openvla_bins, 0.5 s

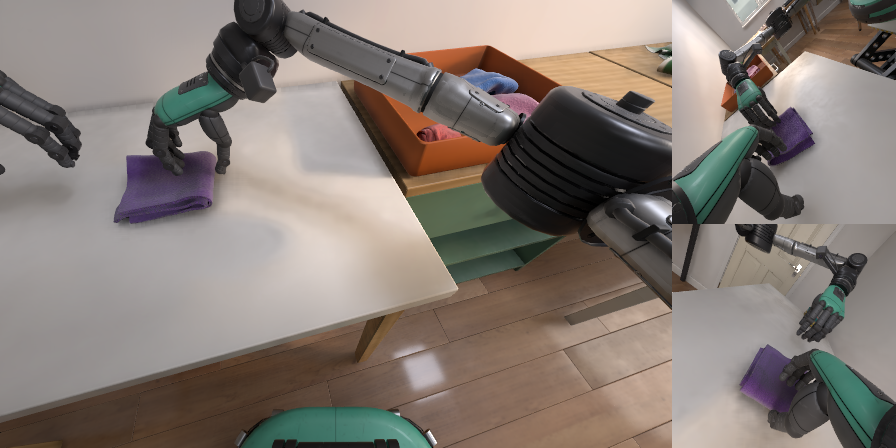R -214 -91 375, -23 63 74, -94 4 -33, 44, tips 15 18 125, 21 76 125, 4 76 125, -12 77 122, -27 79 109. L -394 -81 306, 0 59 80, -97 19 -14, 66, tips 15 -6 124, 21 -88 125, 4 -88 125, -12 -88 121, -27 -88 110. Base. Head 0 32. Camera 1088, 0 -59 -80

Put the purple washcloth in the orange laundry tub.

128 132 133 128 128 128 117 128 128 128 128 128 128 128 128 128 128 128 128 128 128 128 128 128 128 128 128 128 175 128 128 128 128 128 128 128 128 128 128 128 128 128 128 128 128 128 128 128 128
